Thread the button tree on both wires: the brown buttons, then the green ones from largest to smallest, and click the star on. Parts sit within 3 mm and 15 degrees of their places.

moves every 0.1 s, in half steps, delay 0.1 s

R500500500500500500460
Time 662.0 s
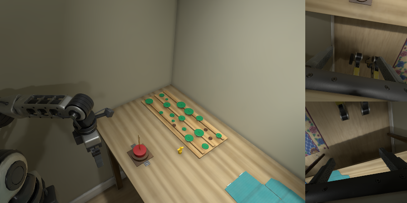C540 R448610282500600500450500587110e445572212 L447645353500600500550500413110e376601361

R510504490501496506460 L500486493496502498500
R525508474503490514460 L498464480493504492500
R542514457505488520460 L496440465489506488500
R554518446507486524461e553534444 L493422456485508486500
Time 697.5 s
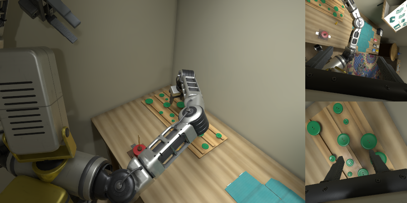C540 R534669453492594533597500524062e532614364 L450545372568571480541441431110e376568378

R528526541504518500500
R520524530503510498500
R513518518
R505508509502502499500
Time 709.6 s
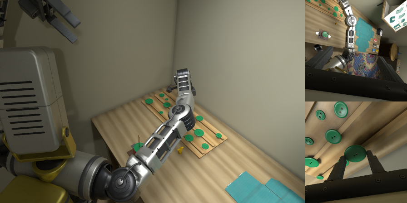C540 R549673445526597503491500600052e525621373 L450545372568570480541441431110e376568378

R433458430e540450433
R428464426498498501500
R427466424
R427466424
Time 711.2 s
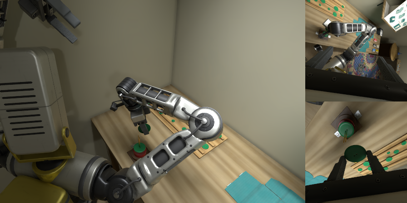C540 R490649385526596504487500599052e535596341 L450545372568571480541441431110e376568378

R474506475
R486504487
hold
R500500500
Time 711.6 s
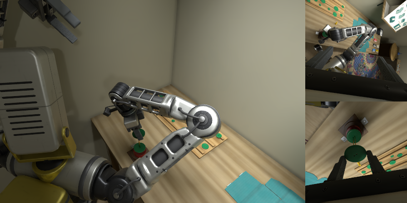C540 R486651380526596504487500599052e534594341 L450545372568570480541441431110e376568378

hold
R500500500
R500506500
R500514500
R500516500
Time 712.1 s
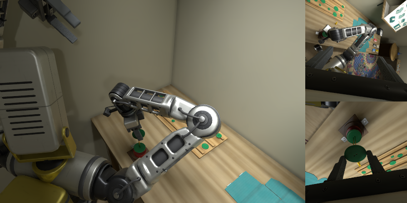C540 R486651380526597503487500599052e534594342 L450545372568570480541441431110e376568378

R500516500
R500516500
R500520500
R500530500
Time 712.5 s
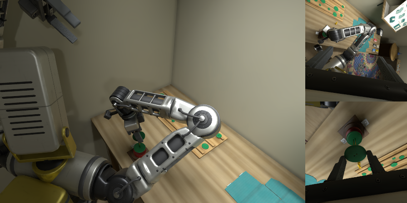C540 R486655380526597503487500599052e534595343 L450545372568570480541441431110e376568378

R500540500
R500546500e501510511
R500546500
R500544500
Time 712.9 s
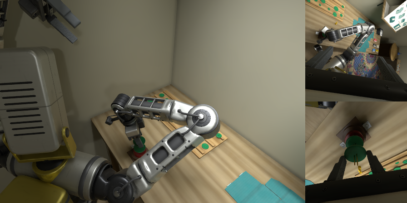C540 R486664380526597503487500599052e535598345 L450545372568570480541441431110e376568378

R498542501
R499534498
R499522498
R500510500
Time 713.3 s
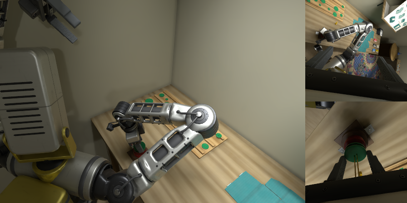C540 R486672380526597503487500599052e535601348 L450545372568570480541441431110e376568378

hold
hold
hold
R500498500500500500510
R500500500500500500505
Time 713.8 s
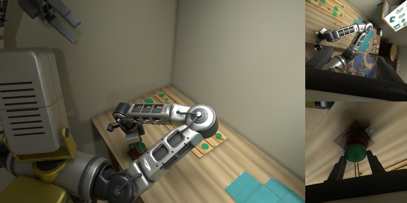C540 R486673380526597503487500599056e535601349 L450545372568570480541441431110e376568378

R500500500
hold
R500482500
R500448500
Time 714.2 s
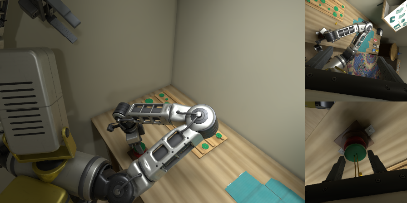C540 R486672380526597503487500599057e535601349 L450545372568570480541441431110e376568378

R500418500e496468468
R500400500e494464465
R502406520500496500500e491472480
R506430554500488500500e486486508
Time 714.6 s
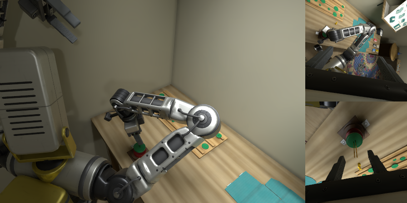C540 R486654380526597504486500599057e534596343 L450545372568570480541441431110e376568378

R510462586500478500500e483498531
R512492601500470500500e484510544
R510514602500464500500e487518549
R510524598500462500500e488522548
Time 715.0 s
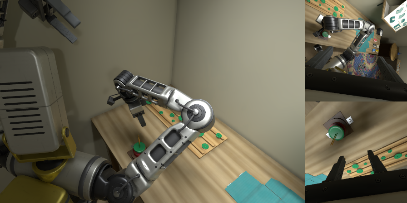C540 R488648398524597508469500595057e531595348 L450545372568570480541441431110e376568378

R508530590502462499500
R509532585502460499500
R507530581502460499500
R506530579502462499500
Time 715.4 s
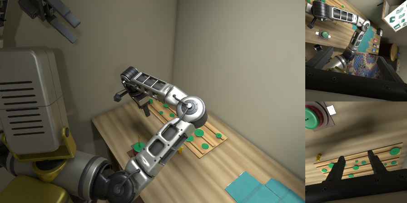C540 R490653417521597514443500582057e529600357 L450545372568570480541441431110e376568378

R505530578502462499500
R507530577500460500500
R507530577501460502500
R508530578503462501500e480526534
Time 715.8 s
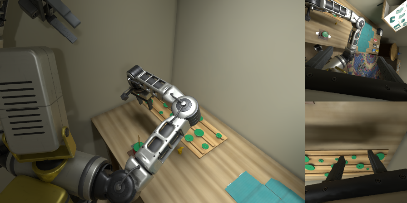C540 R491660434516597519422501563057e526606365 L450545372568570480541441431110e376568378

R507532581502462499500e473528538
R507532586502460499500e468532541
R507532588500462500500
R507532588500466500500
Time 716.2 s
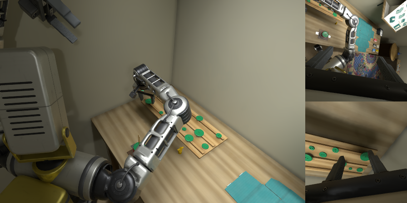C540 R493666452510597524408500538057e521613373 L450545372568570480541441431110e376568378

R504532580503472501500
R505532566503478501500
R504530551502486499500
R501526538502492499500
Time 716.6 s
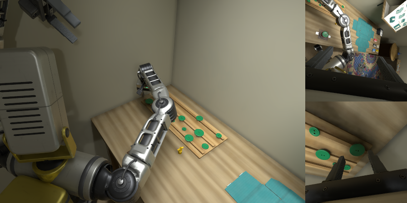C540 R494673468505597525402500520057e510621383 L450545372568571480541441431110e376568378

R502518524
hold
hold
hold
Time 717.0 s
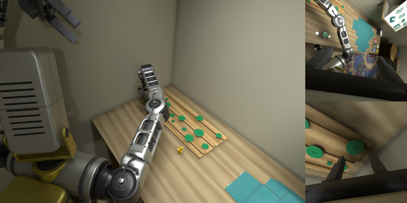C540 R494676472504597526402500518057e504625387 L450545372568571480541441431110e376568378

R500518500
R500534500
R500536500
R500524500
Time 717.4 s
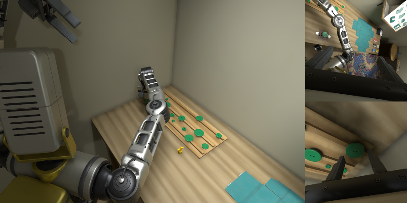C540 R494681472505597526402500518057e504627387 L450545372568570480541441431110e376568378

R500512500
hold
hold
hold
R500500500500500500486
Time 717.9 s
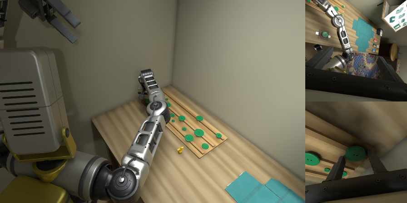C540 R494683472505597526402500518057e505628387 L450545372568570480541441431110e376568378

hold
hold
hold
R499488498500500500495
R498464497500502500500
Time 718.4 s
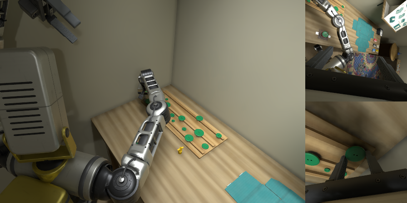C540 R494683472505597526402500518047e505628387 L450545372568570480541441431110e376568378

R498444480500518500500
R499438454500542500500
R498444432500562500500
R495458422498572501500
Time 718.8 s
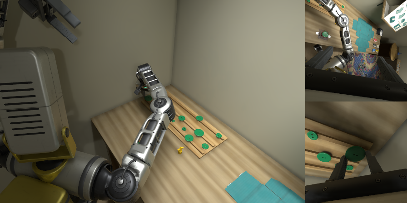C540 R494671465510596525407500538046e509622384 L450545372568570480541441431110e376568378

R494470421498578501500
R496476424498580501500e516458475
R495476427498578501500e507460480
R494478430498578501500
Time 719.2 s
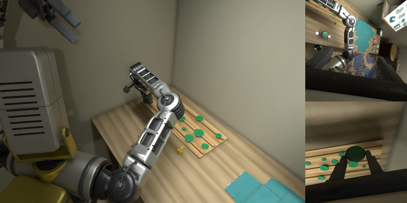C540 R493665449521596516443499582047e515612377 L450545372568570480541441431110e376568378

R495480434500580500500
R496480436500580500500
R494480437498578501500
R494480437498578501500
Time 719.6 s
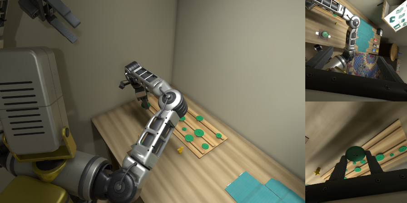C540 R492660434526597501497499600047e516606373 L450545372568570480541441431110e376568378

R492480438499580498500e505476481
R492480438499580498500e508476477
R491478436500578500500e513478474
R491478436500578500500e517480469
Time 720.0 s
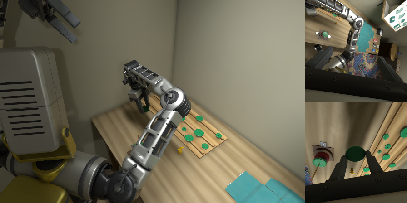C540 R490656421523596486553500585047e518601369 L450545372568570480541441431110e376568378

R491478436500578500500e520480466
R489480437498578501500e524480461
R487480434498580501500e527480455
R488482431500580500500e529480446
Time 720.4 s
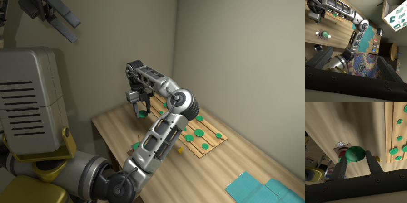C540 R488651407511596476591500542047e522596362 L450545372568570480541441431110e376568378

R487486425500578500500e533482437
R487492420500576500500e536486429
R488500422500566500500
R490506430498554501500
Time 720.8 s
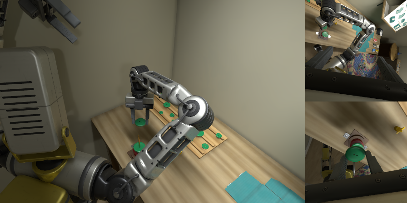C540 R485649390497597475599500486047e529593348 L450545372568570480541441431110e376568378

R493508444498538501500
R494508457500522500500
R496506472499510498500
hold
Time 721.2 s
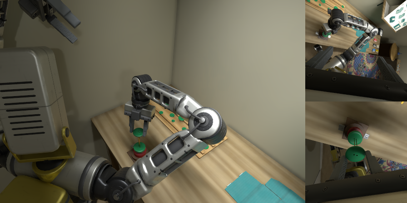C540 R484651379490597476593500463047e535593337 L450545372568570480541441431110e376568378

hold
R500500500
hold
R500504500
R501510502500498500500
R502514499500496500500
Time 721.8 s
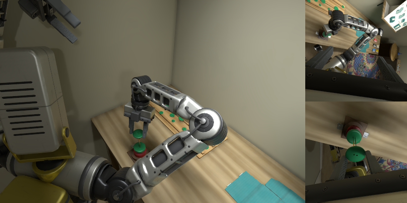C540 R484651378490597476593500462047e535594337 L450545372568570480541441431110e376568378

R502516499
R500516500
R500518500
R500528500
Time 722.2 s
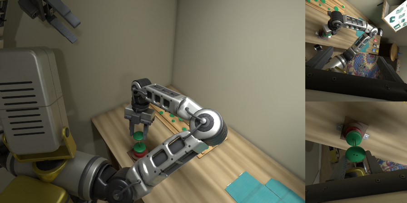C540 R484654378491597475593500464047e536595337 L450545372568570480541441431110e376568378

R500546500e502508508
R501558502e504512511
R500562500e504516516
R500552500e506518515
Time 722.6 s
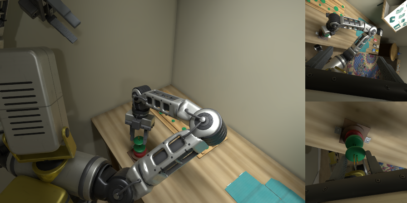C540 R484663378491596475593499464047e537597339 L450545372568570480541441431110e376568378

R500534500e509518511
R500516500
hold
hold
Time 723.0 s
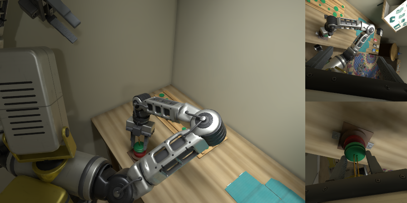C540 R484671378491596475593500464047e538600342 L450545372568571480541441431110e376568378

hold
R500500500500500500510
hold
hold
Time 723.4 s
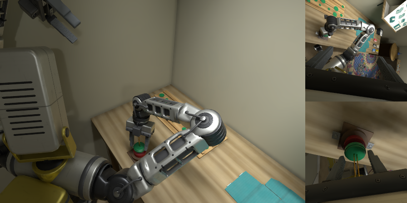C540 R484671378491597476593500464057e538600342 L450545372568570480541441431110e376568378

hold
R500482500
R500452500
R500424500
R500406500
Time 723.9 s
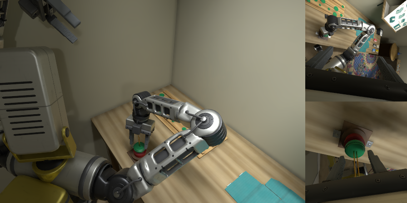C540 R484667378491597476593500464057e538599341 L450545372568570480541441431110e376568378

R518410508
R548432519502500499500
R575464531504502500500e512508477
R590494536506502499500
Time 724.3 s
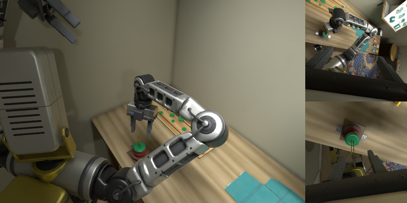C540 R488649380491597476593500464057e537596336 L450545372568570480541441431110e376568378

R596516539509502495500
R596532539510502494500
R595540538510502494500
R594544539510502494500
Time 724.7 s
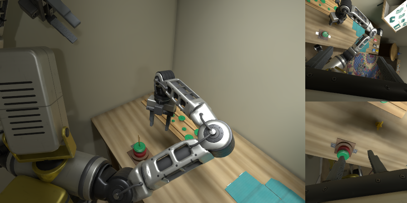C540 R508651388492598482592500462057e542602332 L450545372568570480541441431110e376568378

R591546538510504494500e513524495
R591548538512504493500e513530499
R591546538512502493500e515538503
R591546538511502496500
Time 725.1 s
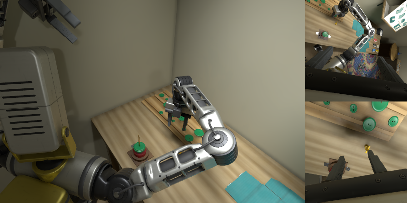C540 R528660396496599490591500460057e545608331 L450545372568570480541441431110e376568378

R585544537509502495500
R579540533509502495500
R568536530509502495500e506530515
R558532525e504526519
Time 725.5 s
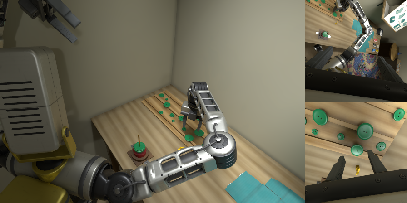C540 R546669404498600497591500458057e547614333 L450545372568570480541441431110e376568378

R543530519503500498500
R529524514
R517518506
R508508502
